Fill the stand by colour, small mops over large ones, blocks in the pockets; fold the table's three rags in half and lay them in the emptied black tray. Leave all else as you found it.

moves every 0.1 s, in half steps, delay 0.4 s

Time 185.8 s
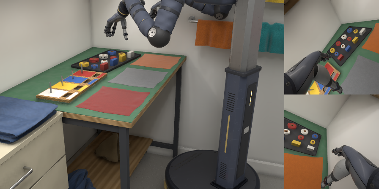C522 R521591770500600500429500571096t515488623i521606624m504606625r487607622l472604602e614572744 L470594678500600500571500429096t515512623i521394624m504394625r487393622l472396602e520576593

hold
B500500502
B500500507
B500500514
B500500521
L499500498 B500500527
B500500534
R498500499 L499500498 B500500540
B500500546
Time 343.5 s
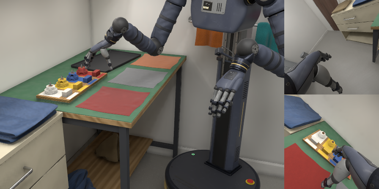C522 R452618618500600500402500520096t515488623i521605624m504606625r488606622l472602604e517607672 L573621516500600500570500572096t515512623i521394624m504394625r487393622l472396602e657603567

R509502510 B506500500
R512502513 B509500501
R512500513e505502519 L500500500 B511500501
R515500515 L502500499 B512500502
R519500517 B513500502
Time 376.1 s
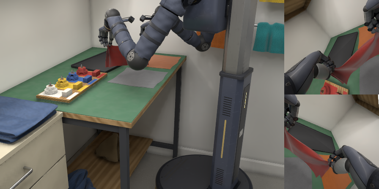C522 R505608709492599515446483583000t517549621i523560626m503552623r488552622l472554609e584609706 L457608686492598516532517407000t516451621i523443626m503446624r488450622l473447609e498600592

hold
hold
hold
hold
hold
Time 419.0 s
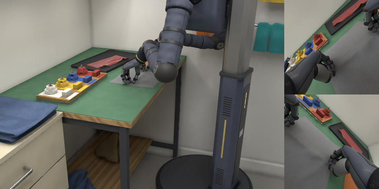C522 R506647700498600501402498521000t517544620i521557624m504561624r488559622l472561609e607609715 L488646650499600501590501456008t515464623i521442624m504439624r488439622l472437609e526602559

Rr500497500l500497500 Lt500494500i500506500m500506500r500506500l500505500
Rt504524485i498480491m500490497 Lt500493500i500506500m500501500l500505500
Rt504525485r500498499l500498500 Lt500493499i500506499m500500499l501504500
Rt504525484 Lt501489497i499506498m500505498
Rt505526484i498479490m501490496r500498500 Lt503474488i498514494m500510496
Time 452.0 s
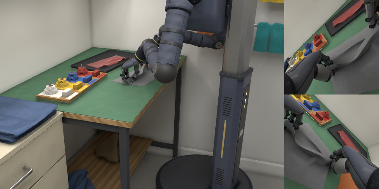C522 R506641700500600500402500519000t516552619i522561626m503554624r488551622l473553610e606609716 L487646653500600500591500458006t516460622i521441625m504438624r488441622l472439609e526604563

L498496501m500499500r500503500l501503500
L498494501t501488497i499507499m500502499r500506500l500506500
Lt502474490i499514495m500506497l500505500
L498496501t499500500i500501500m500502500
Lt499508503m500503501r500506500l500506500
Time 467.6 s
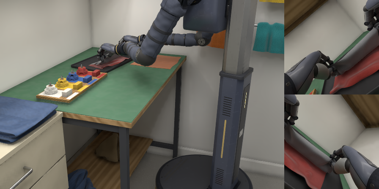C522 R466634766445578529426438525000t516552619i522561626m503555624r488551622l473553609e587605721 L442634719445578529563562454000t519452621i521440626m504457623r487453621l473451610e506603616

R476470511 L476470511
R476470511 L477470513
R477470513 L477470513
R477470513 L477470513e479480514
R477470513 L474470511e477480515
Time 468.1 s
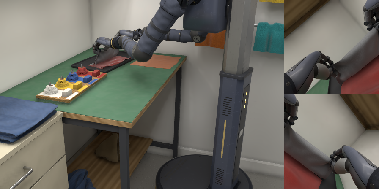C522 R459626769445578529426438525000t516552619i522561626m503555624r488551622l473553610e580602726 L435626722445578529563562454000t519452621i521440626m504457623r487453621l473451610e502599619

R474470511 L474470511e480480516
R474472511 L475472513
R475472513 L475472513499500498500
R473474514498500499500 L473474514
R469478515 L469480515
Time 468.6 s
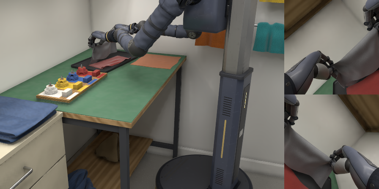C522 R453618773445578529426438525000t516552619i522561626m503555624r488551622l473553610e574597730 L429618726444578529563562454000t519452621i521440626m504457623r487453621l473451610e497594623

R467484516499500498500 L467486516499500498500
R469494515 L469494515
R473500514499500498500 L473500514499500498500
R479504512 L478502510
R482502509 L482502509499500498500
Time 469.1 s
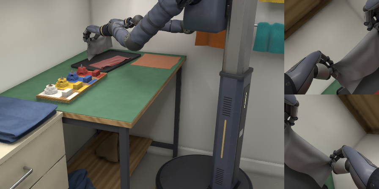C522 R444611777445579528425439525000t516552619i522561626m503555624r488551622l473553609e564588734 L420611730445579529564561453000t519452621i521440626m504457623r487453621l473451610e492587630

R487502506 L487504506
R491500505 L491500505
R495500504
L498498501
hold
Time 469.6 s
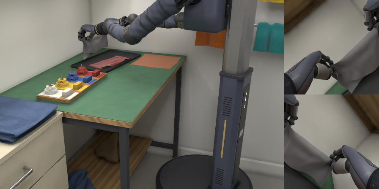C522 R438611780446580528424440526000t516552619i522561626m503555624r488551622l473553609e558582735 L414611733447580528565560453000t519452621i521440626m504457623r487453621l473451610e490582635

hold
hold
hold
hold
hold
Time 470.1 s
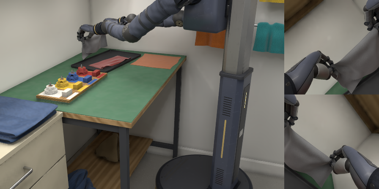C522 R437611781446580528424440525000t516552619i522561626m503555624r488551622l473553609e556581735 L413611734447580528565559453000t519452621i521440626m504457623r487453621l473451610e490581637

hold
R504508499 L504510499
R505518496 L505520496
R507526496 L507526496
R505526496 L508526498
R505526496 L508526498e502502499
R507526496 L507524496e497500497
R509526495 L507524494e498504494
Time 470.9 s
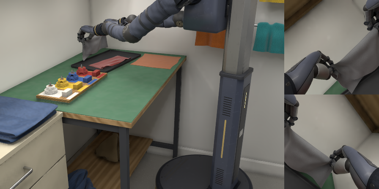C522 R437613781446580528424440525000t516552619i522561626m503555624r488551622l473553610e556582735 L413613734447580528565559453000t519452621i521440626m504457623r487453621l473451610e491582636

R509526495499500498500 L507526496e501504498
R509526495 L507526496e504504499
R509524495 L509524495
R509524495 L511524495
R510522493 L513522494
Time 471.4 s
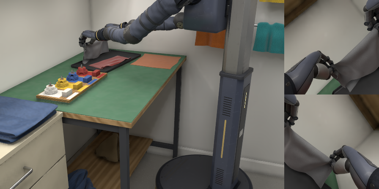C522 R439620780446580528424440525000t516552619i522561626m503555624r488551622l473553610e557584733 L415620733447580528565559453000t519452621i521440626m504457623r487453621l473451610e491583636

R516518491 L516518491
R520512490 L520512488
R524506489 L523506487
R523504487 L525504487
R523502487 L526504489
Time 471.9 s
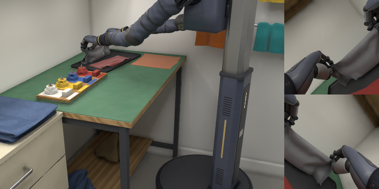C522 R442627778447580528424441526000t516552619i522561626m503555624r488551622l473553609e559586732 L418627731447580528565559453000t519452621i521440626m504457623r487453621l473451610e493585635

R523502487 L523504487
R524504489 L521504488
R522504490 L520502490
R519502493 L519502493
R513500494 L513500494
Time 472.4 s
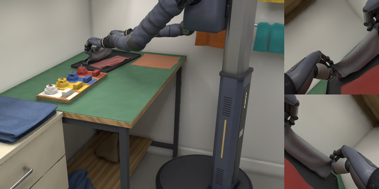C522 R448629775447580528424441526000t516552619i522561626m503555624r488551622l473553609e566593729 L424629728447580528565560453000t519452621i521440626m504457623r487453621l473451610e495590629

hold
hold
L500500500
hold
hold
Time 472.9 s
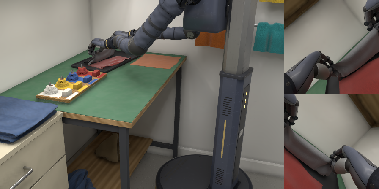C522 R453630773447580528424441526000t516552619i522561626m503555624r488551622l473553609e572597727 L429630726447580528565559453000t519452621i521440626m504457623r487453621l473451610e497594625

R502500499 L501500498
R507504496501500502500 L507504496
R514510492 L512510492
R518512491 L516512491501500502500
R518514491501500502500 L518512491
R518512491 L519512493e505508488
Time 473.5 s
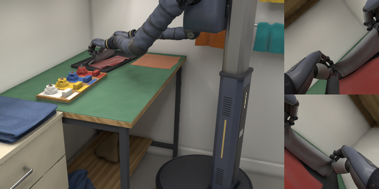C522 R453630772447580528424441526000t516552619i522561626m503555624r488551622l473553609e572597727 L429630725447580528565559453000t519452621i521440626m504457623r487453621l473451610e497594625

R518514491 L518514491501498502500e505508488
R517514493501500502500 L518516491
R516516491 L516516491501500502500
R516516491502500501500 L516516491
R516516491 L516516491501500502500
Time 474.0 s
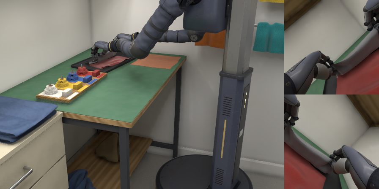C522 R458633770446579528425439525000t516552619i522561626m503555624r488551622l473553609e577601725 L434633723446579528564560453000t519452621i521440626m504457623r487453621l473451610e499597622

R514516492501500502500 L514516492501500502500
R514516492501500502500 L514516492501500502500
R514516492501500504500 L514516492501500502500
R514516492 L515514494501500502500
R513514494 L511512495502500501500
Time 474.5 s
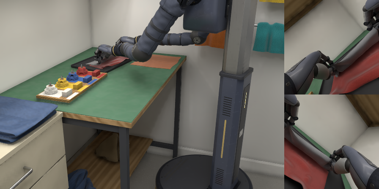C522 R462637768445578529425438525000t516552619i522561626m503555624r488551622l473553609e581604722 L438638721445578528564562454000t519452621i521440626m504457623r487453621l473451610e502599619

R507508496 L509510495
R504504499
R502502499 L502502499
hold
hold
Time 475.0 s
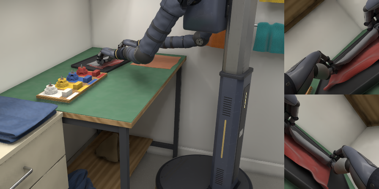C522 R466641766443577529427437524000t516552619i522561626m503555624r488551622l473553610e584606719 L442641719443577529563563454000t519452621i521440626m504457623r487453621l473451610e504601617

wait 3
L500492500498500499500
L502486499497500497500
L502482499498500494500
L502484499498500494500
L502482501496500495500
L502484501496500495500
